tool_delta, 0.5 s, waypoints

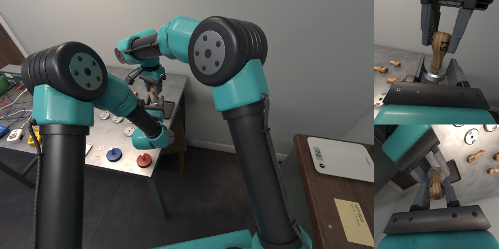R -136 468 613, 0 100 0, -86 0 51, 33. L -137 519 605, 12 -20 97, 99 0 -12, 51. Camera 699, 0 75 66, 100 0 0

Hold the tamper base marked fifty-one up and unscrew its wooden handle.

R500500500501500379490 L501500500500500500489
